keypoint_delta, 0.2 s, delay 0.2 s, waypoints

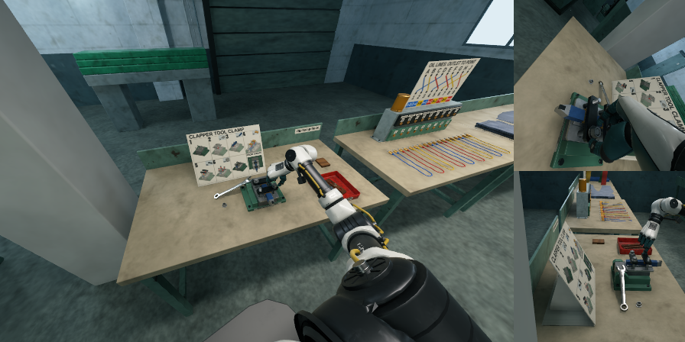R 84 573 579, 2 97 23, -100 1 5, 15, tips 15 26 124, 15 68 126, 6 44 74, -10 40 66, -22 39 59. Base. Camera 1568, 0 65 76, 100 0 0

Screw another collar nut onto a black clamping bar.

R520500507449500511471500469t500501500i500500500m500500500r500500500l500500500 B500501500
